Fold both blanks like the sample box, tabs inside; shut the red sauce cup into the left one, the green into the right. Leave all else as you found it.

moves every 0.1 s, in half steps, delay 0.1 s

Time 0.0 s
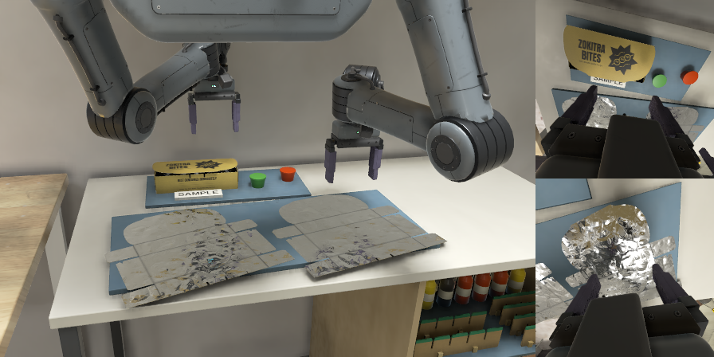C523 R549603499500600500597500523094e575553418 L468588535500600500597500523094e437554453

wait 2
Le491498506
Le484496511
hold
Le486496513
hold
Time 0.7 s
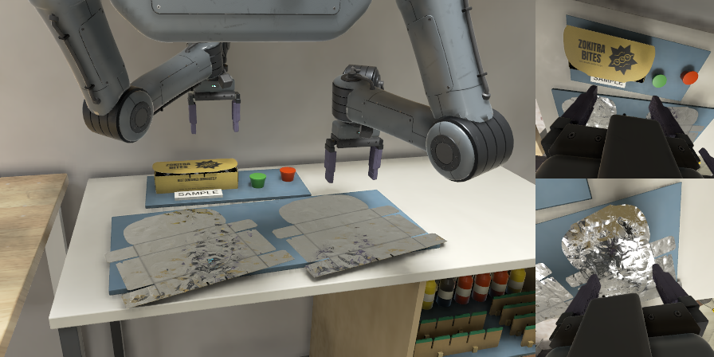C523 R549603499500600500597500523094e575553418 L468588535500600500597500523094e434553455

hold
hold
hold
B495497507
B485492520
B474485536
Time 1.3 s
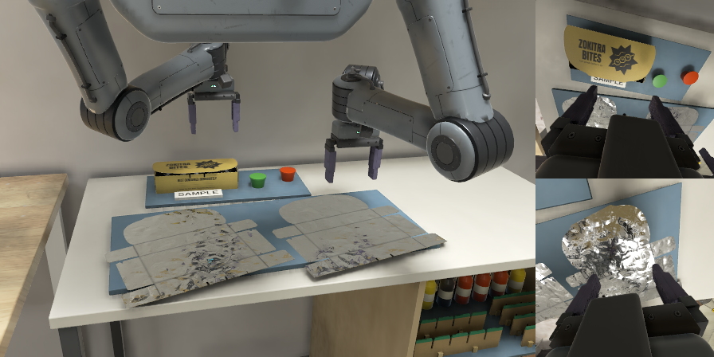C523 R548603499500600500597500524094e577553419 L467587534500600500597500524094e435553452

B464478549
B457474559
B452471566
B450469569
B450469569
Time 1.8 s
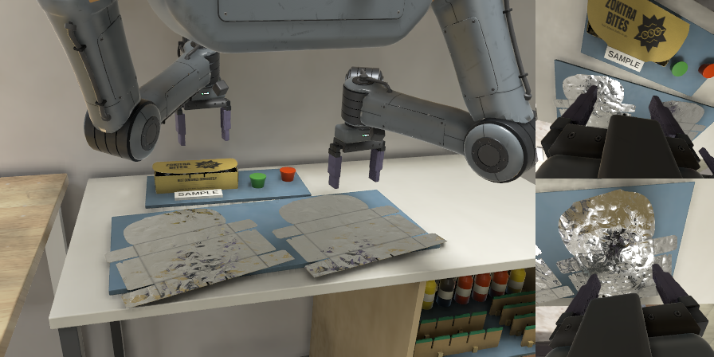C523 R550603492500600500590500544094e596553420 L463588509500600500590500544094e450553420

B453471565
B459474558
B467479547
B476486533
B487493518
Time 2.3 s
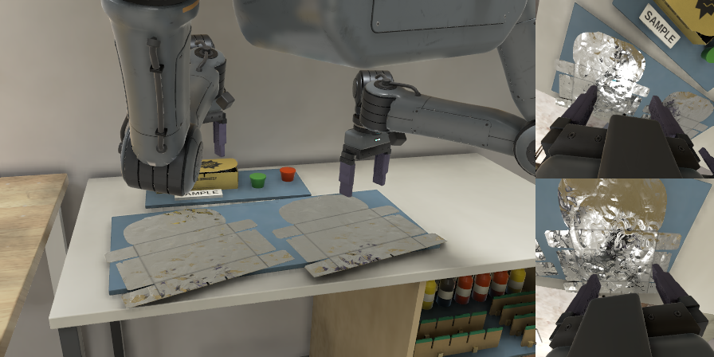C523 R554603485500600500578500563094e612553425 L465588483500600500578500563094e469553395

hold
hold
hold
hold
hold
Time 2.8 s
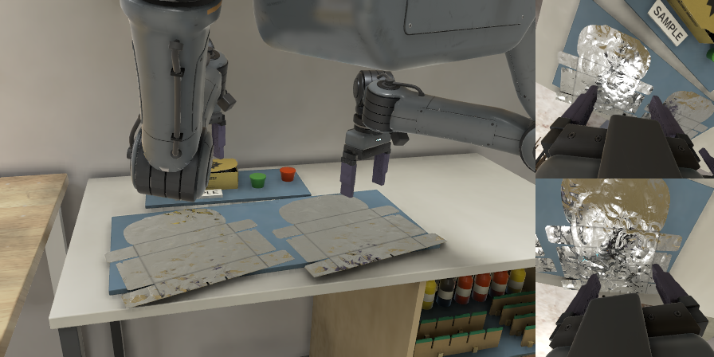C523 R553603485500600500577500564094e613553425 L465588481500600500577500564094e470553395

hold
hold
R500502500 L500502500
Re490492491 Le505490497
Re482482482 Le507480496
Re476476476 Le510472495
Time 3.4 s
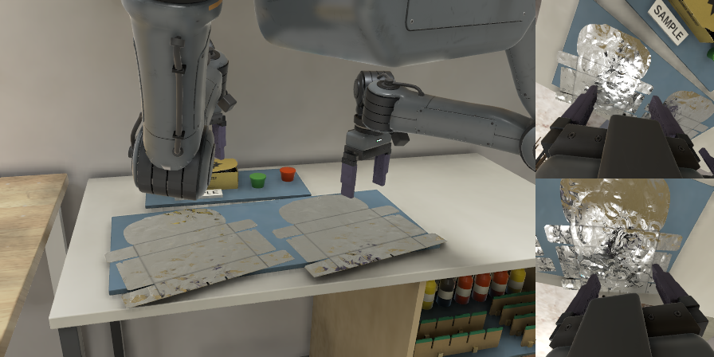C523 R553603485500600500577500564094e611551423 L465588481500600500577500564094e471551394

Re470474474 Le510470495
Re466472473 Le510468495
Re464472473 Le512468495
Re466474475 Le510470495
R500500500e471476479 Le509474497
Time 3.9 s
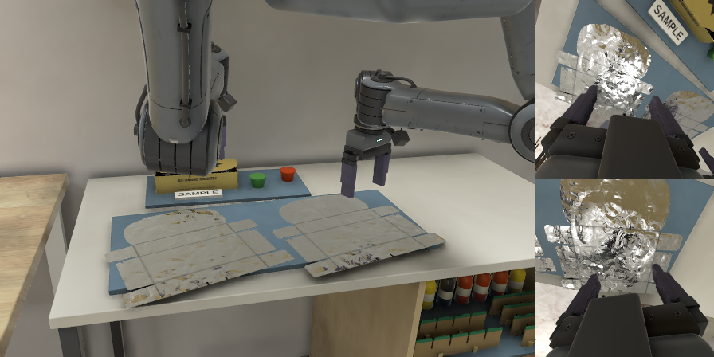C523 R553603485500600500577500564094e602544416 L465588481500600500577500564094e474542393

R500498500e477482485 L500498500e507480498
Re488488492 Le502488499
hold
hold
R457500477500474500460 L501514454502538513460
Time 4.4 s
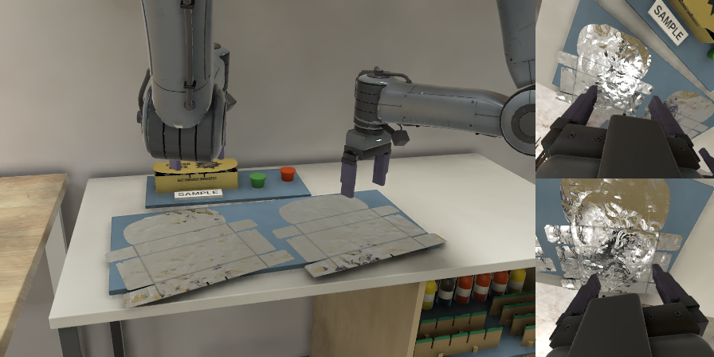C523 R553603485500600500577500564094e598541414 L465588481500600500577500564094e475539393

R412502453500448500460 L500530408506576529460
R397506438500440500460 L498540385505588533460
R397504445500440500500 L501536392505588533460
R396502450499440502471 L500534396505590533460
R397502447498442501500 L500536396506586531460
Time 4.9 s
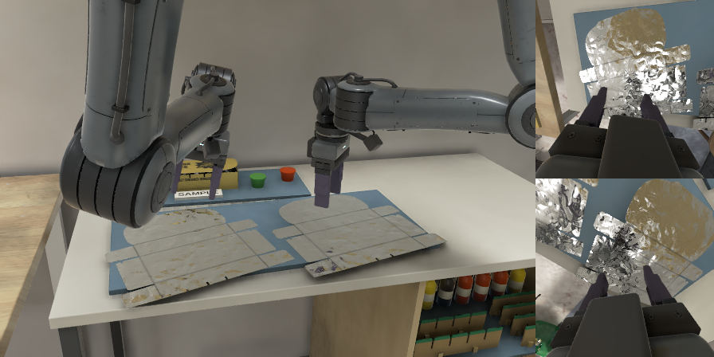C523 R527604472501600501533499594054e602543428 L465597454475596516596526491052e457544357

R408502450498448501500 L500532408505576526468
R425502463499456502500 L501524427504564522500
R432502468499460502500 L502522436504558520500e395432488
R433502466500462500500 L499524433505556520500e417438498
R432502463500462500500 L498526429503556520500e444452492
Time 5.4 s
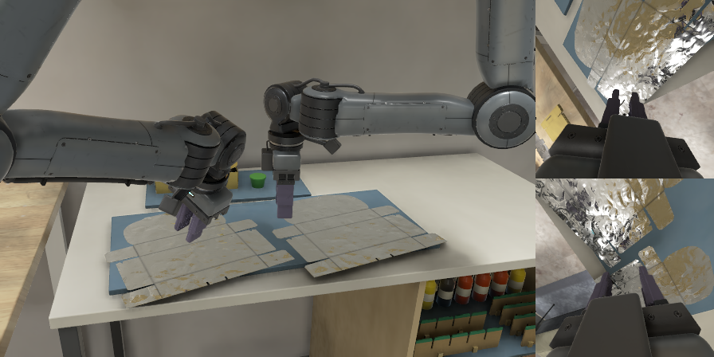C523 R506605460500600500491500600050e590546437 L466604432471588538565547440020e427527347

R431502465499460502500 L498524430503556520500e470470474
R419502457498452501500 L499514454502536513500e491486474
R410502451500446500500
R436500471500464500500 L498500501499502502500
R479500492
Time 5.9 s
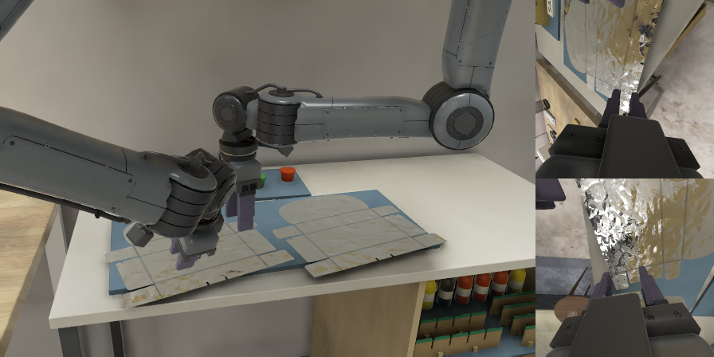C523 R485605450500600500452500588050e574547438 L465607422474585546541553426020e423522343

R502500499 L504502501500500500500
R502500499499500502500
hold
hold
hold
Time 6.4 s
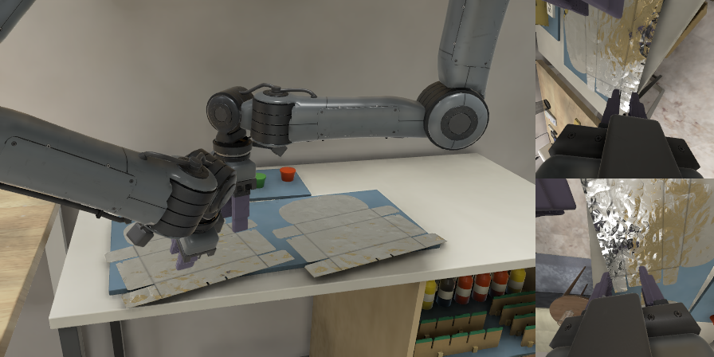C523 R485605449500600500451500587050e574547438 L465608422474585546541553426020e423523343

hold
R500502500e498494501 Le502496499
Re497484497 L500502500e504490499
Re497476491 Le508482502
Re497470489 Le510478503
Re496464486 Le512476503
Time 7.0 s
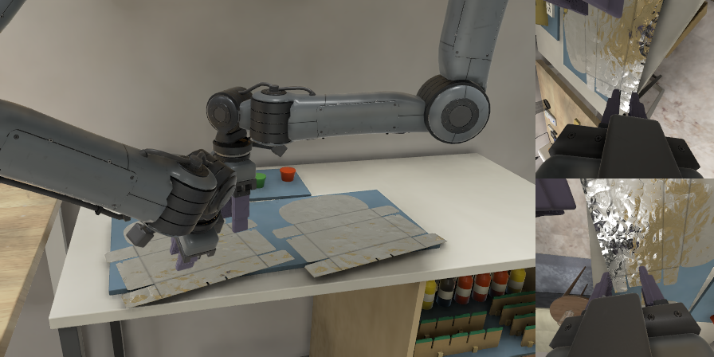C523 R485605449500600500451500587050e573543436 L465608422474585546541553426020e424519343

Re494462486 Le511474505
Re493462488 Le511474505
Re493462489 L501500498e513476504
R502500501e493466489 Le512476503
Re492470491 Le509480505
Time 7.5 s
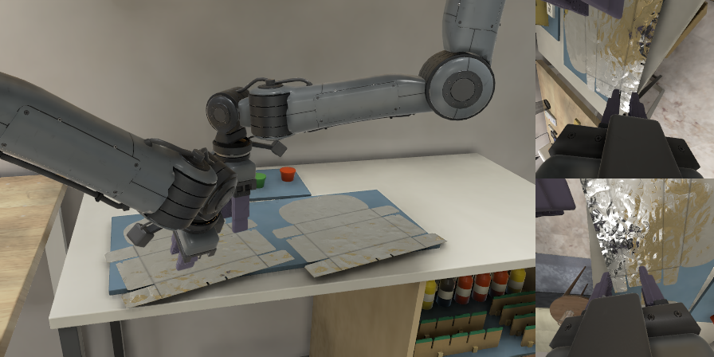C523 R485606449500600500451500587050e571532432 L465608422474585546541553426020e428512345

Re495478494 Le507484504
R500498500 L502498501
hold
hold
L498498499
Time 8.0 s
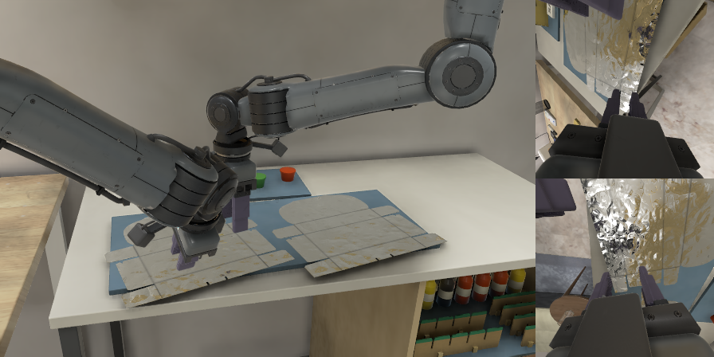C523 R485605449500600500451500587050e571529431 L466608422474585546541553426020e429511346

hold
hold
hold
Le516504480
Le530510461
Le536514456
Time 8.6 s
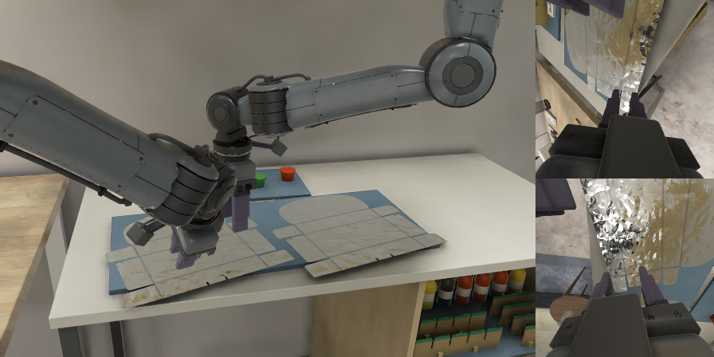C523 R485605449500600500451500587050e570529431 L465608422474585546541553426020e432512341

R500500500 Le538516457
Le539514459
Le542512462
Le546512464
Le548512464
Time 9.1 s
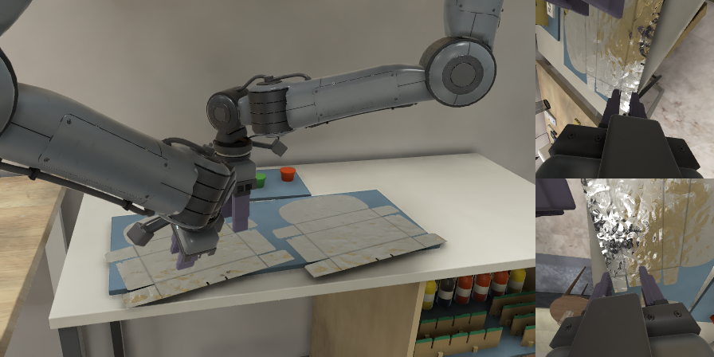C523 R485605449500600500451500587050e570529431 L465608422474585546541553426020e443515330

Le549512467
Le546510472
hold
hold
hold
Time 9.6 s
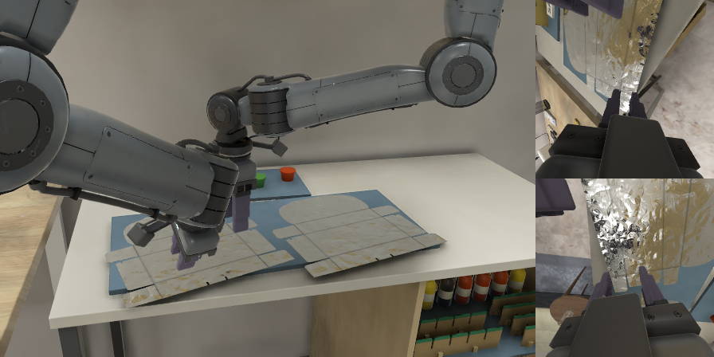C523 R485605449500600500451500587050e570529431 L465607422474585546541553426020e452517325

hold
Re507500512
Re510500522
Re510500524
Re506502523
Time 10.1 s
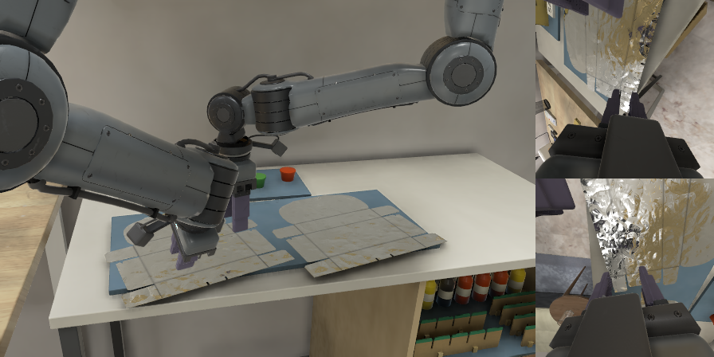C523 R485605449500600500451500587050e572529435 L465608422474585546541553426020e452517325

Re502500521
Re500500523
Re497498524
Re493498525
Re490498526
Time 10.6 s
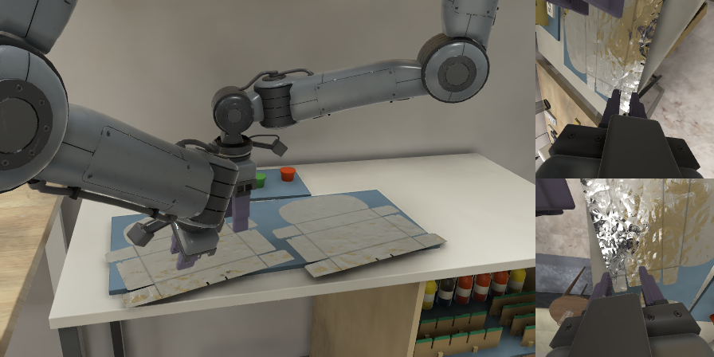C523 R485605449500600500451500587050e572529442 L465607422474585546541553426020e452517325

Re488498528
Re485496531
Re481492536
Re478490539
Re477488543
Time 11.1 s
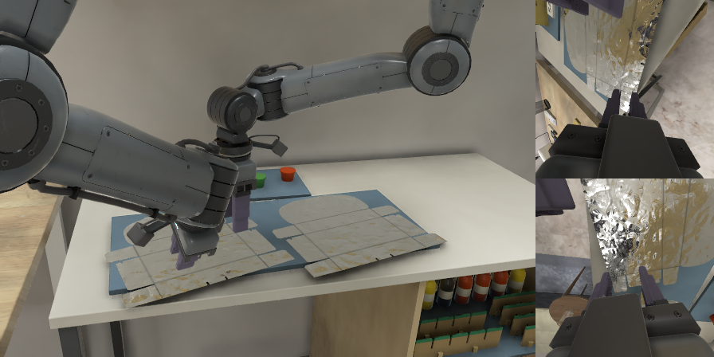C523 R485605449500600500451500587050e567527452 L465607422474585546541553426020e452517325

Re474486546
Re474486545
hold
hold
hold
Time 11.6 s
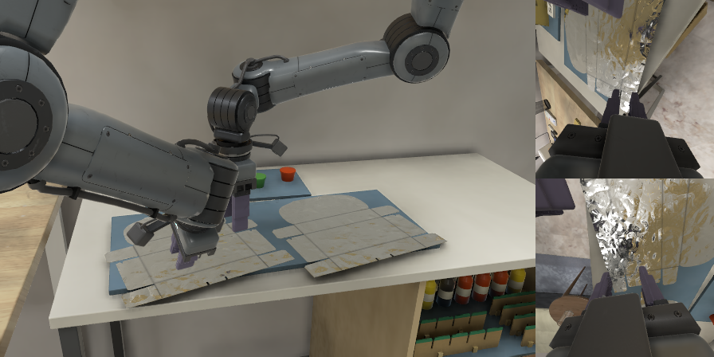C523 R485605449500600500451500587050e563525460 L465607422474585546541553426020e452517325

R500500500
hold
R495520511 L500516500
R483554530 L498544501
R475576549 L496560505
R472580552502502501500 L496564505
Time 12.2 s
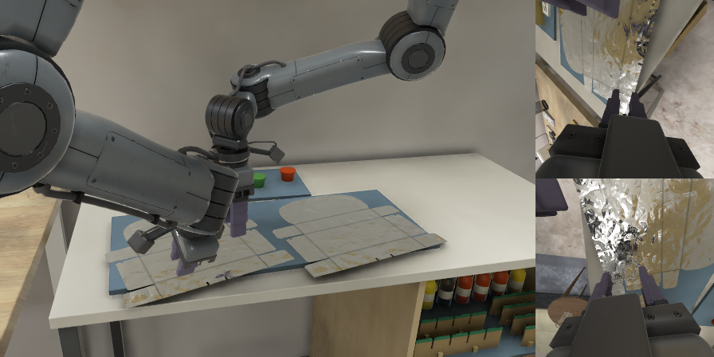C523 R482616455500600500451500587050e557522464 L465616422474585546541553426020e454519328

R478568539 L496558505
R488546519 L496544507
R496524505 L495526511
L492512514
R501508498 L489494516
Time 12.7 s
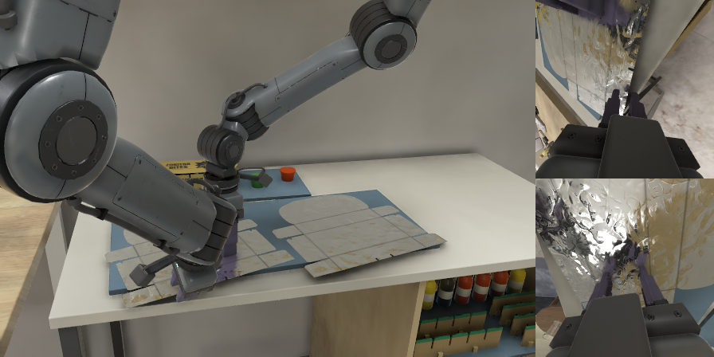C523 R479626461500600500452500588050e549520464 L464626424474585546541553426020e458523334

L493476510
L493470510
L490470514
L487476521495500496500
L486486527483500489500
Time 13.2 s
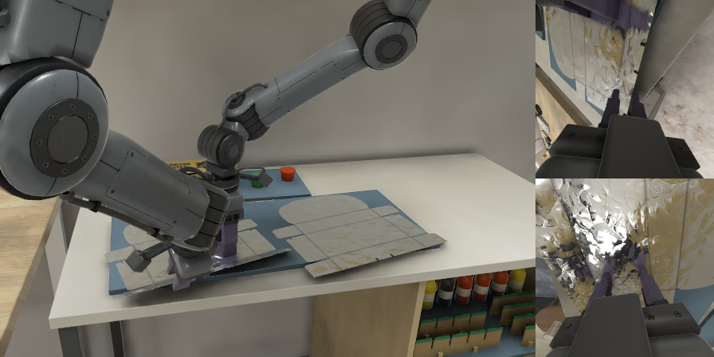C523 R479626461500600500452500588050e549520464 L462620428475585546541552425020e455521333

L486494525468500482500e509510528
L491500516453500476500e542524542
L497500503457500475480e551524546
L499498498477502487500
hold
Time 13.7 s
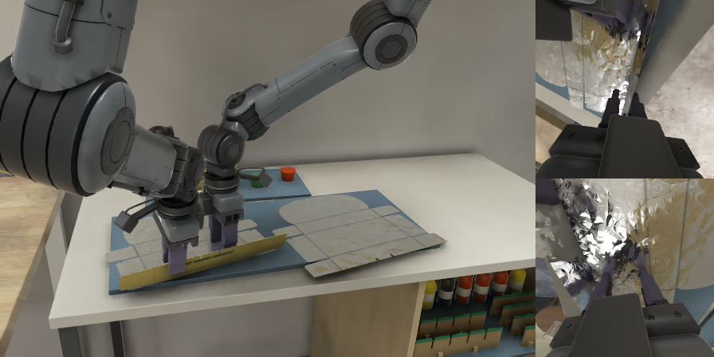C523 R479626461500600500452500588050e549520464 L459619433491598517548519414020e461525343

hold
hold
hold
R501494498 L493500502491502495500
R501470498 L479500506470506487500
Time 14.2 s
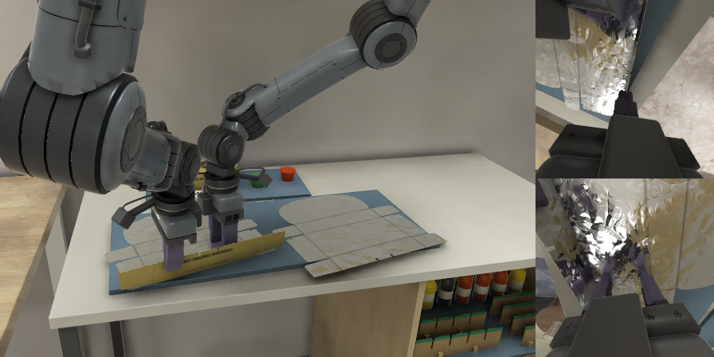C523 R479626461500600500452500588050e550520465 L459619432492599514547517413000e462526344

R501452502494500505520 L467502507454512480500
R509458513479502515500 L459504505448518478500
R516470517469504520500 L458506502449522481500
R516474517468504522500 L456506500451522481500e468468638
R513474514470504523500 L459508498459520484500e462458622
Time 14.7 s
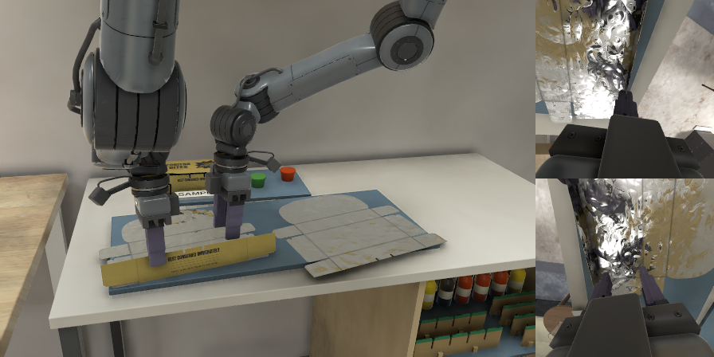C523 R482616463489598485453509588065e563521470 L450619435509596473533471410000e464524379

R514474515468504524500 L477514493476512491500
R515476513468502522500 L493522489
R510486507481502513500 L498522487
hold
hold
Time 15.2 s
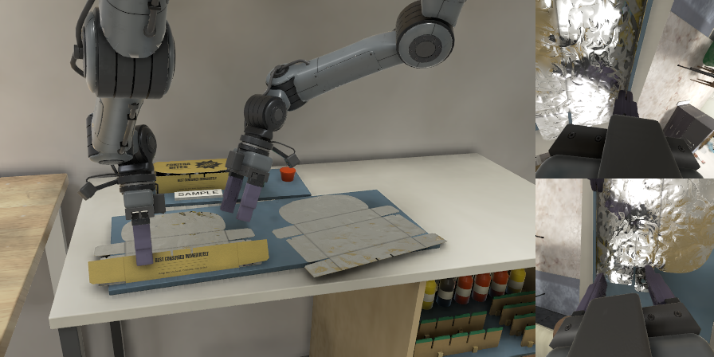C523 R485610467472589464453520586070e571520473 L446620435513589457524455414000e460519390

hold
R501500498
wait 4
R501500496
R501502496
hold
hold
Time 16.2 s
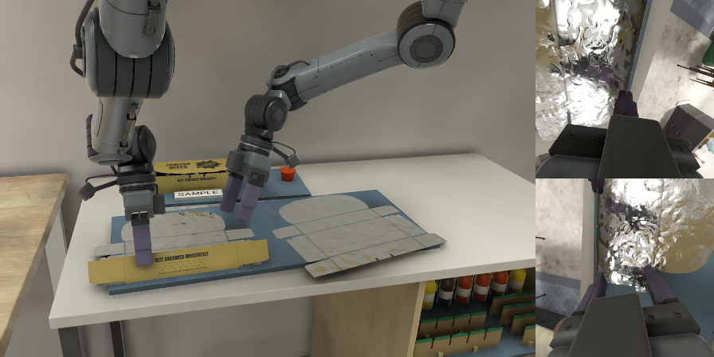C523 R485611466472589464453520586070e570521473 L446620435513589457524455414000e460519390

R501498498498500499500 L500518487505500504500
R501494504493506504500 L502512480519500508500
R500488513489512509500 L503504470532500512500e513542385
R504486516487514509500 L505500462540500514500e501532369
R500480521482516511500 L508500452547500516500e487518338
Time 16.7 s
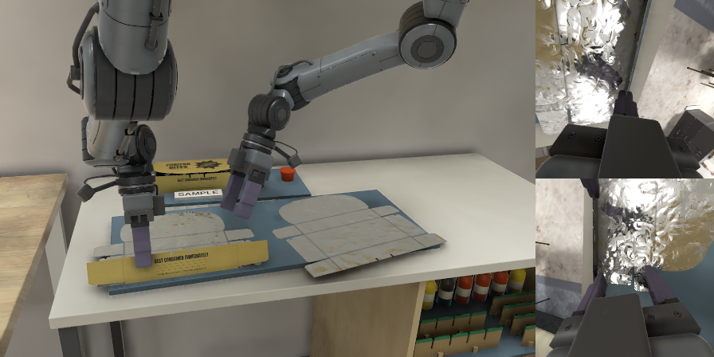C523 R485609468466585461457524587070e573521473 L446620431508596472526470408000e462526371

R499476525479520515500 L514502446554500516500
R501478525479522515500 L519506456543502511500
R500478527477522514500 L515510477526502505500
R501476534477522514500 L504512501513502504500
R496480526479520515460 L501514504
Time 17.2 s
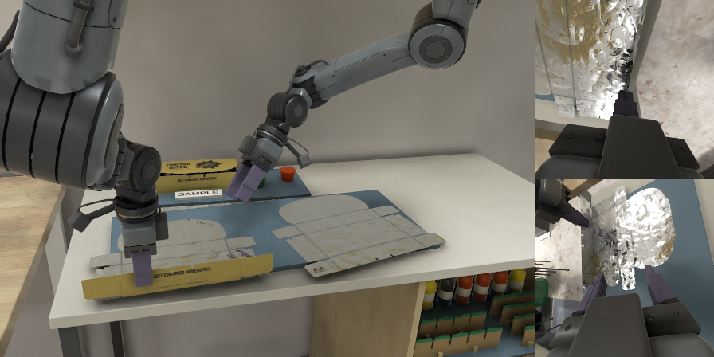C523 R485602476447571453471537588070e578520474 L449621422499600506527506404002e456524342

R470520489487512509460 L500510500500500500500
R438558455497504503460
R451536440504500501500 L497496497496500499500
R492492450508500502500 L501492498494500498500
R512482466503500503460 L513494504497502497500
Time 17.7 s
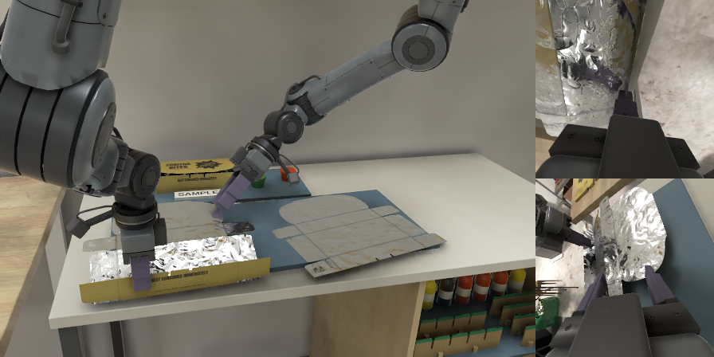C523 R476607469440565454476540588055e573523468 L448622422498600505528505404000e457524343

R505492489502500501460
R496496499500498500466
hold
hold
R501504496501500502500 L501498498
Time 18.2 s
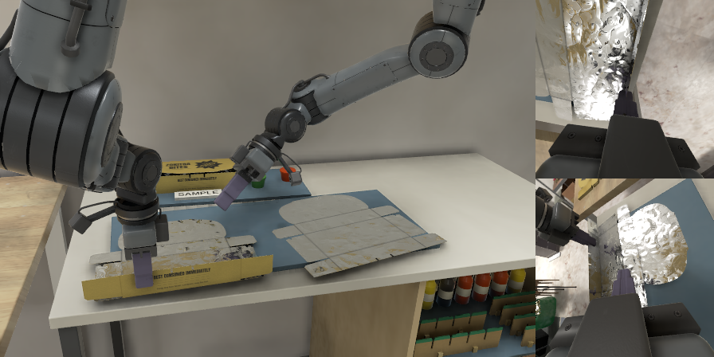C523 R477605466440566454475539589000e575523467 L449621422499600504527504404000e457524343

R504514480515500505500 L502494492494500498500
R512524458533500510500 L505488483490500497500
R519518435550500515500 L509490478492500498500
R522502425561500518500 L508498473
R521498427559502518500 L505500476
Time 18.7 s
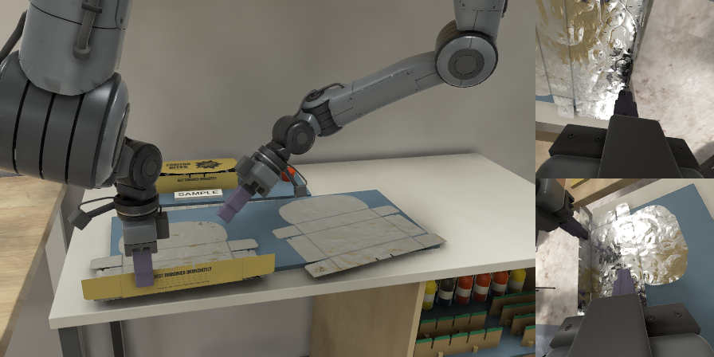C523 R481609454433571478472503596000e593526451 L450619417500600499527498404000e459525342

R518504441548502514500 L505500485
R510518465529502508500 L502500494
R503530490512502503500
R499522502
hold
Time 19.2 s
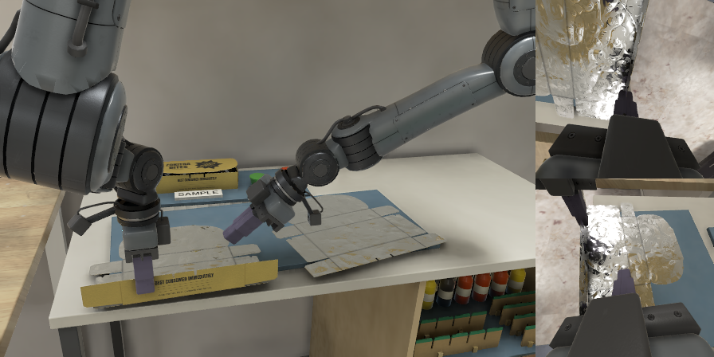C523 R483613445428569495474479594000e598526441 L451619415500600499527498404000e459524340

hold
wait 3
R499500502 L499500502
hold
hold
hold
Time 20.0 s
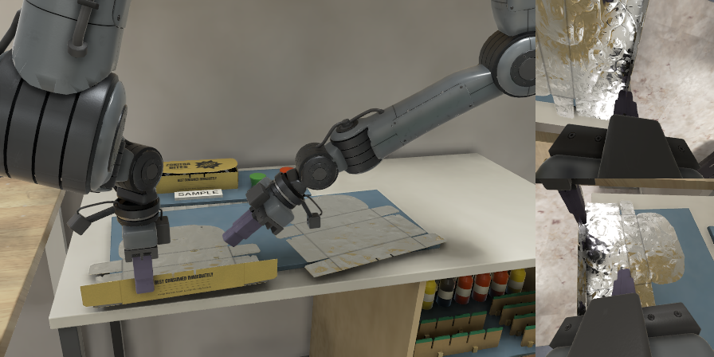C523 R483613446428569495474479594000e598526441 L451619416500600499527498404000e459524340

R504482543477500493540
R507462588454500486540 L499500504
R508452615448498485540 L492500533504500501500
R510456607446498484540 L486502546508500502500
R511456605444500484540 L492506529510500503500
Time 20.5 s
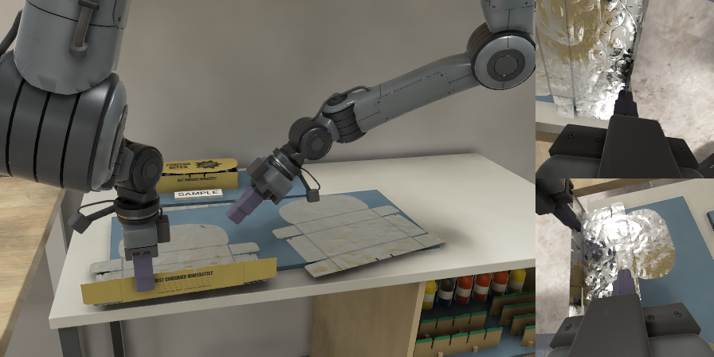C523 R484606464434570473473511596013e592524461 L450619419500600500527500404000e457525343

R511456597446500484540 L498510506512500503500
R508470559465500490540 L501514496
R501488519488500497531 L498514499
R501500498498498499500
L500502500502500501500
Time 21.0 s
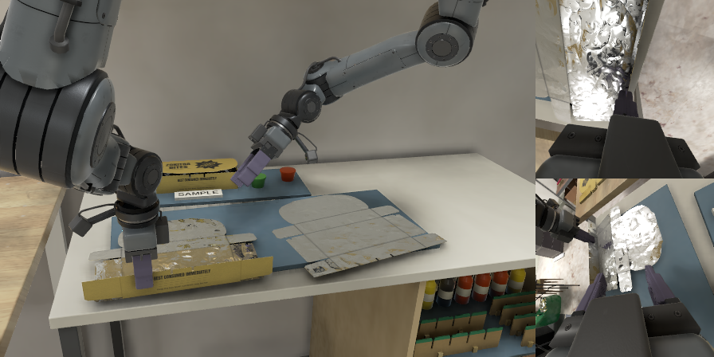C523 R486598480440565453476542588080e581520475 L449622422498600506527506404000e456524342

hold
hold
R498500499496500499500 L502504501504500501500
R496500499494500498500 L502508501508500502500
R494500498492500498500 L500508500517500505500
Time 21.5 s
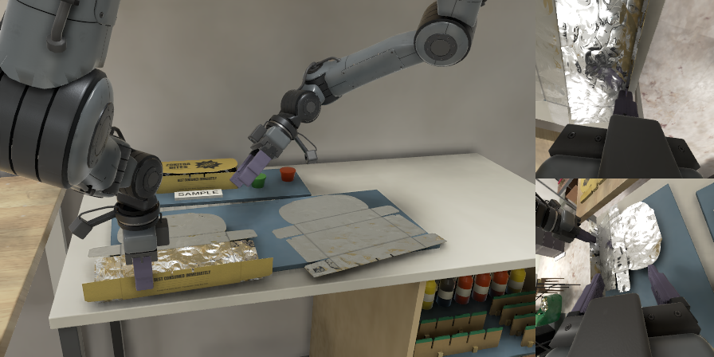C523 R486598480441564451476544587080e579519476 L449623422497600509527509404000e455523341

R494500498492500498500 L499504502527500508500
R495500496492500498500 L500502500531500509500
R497500497492500498500 L500502500529500508500
L500502500517500505500
hold
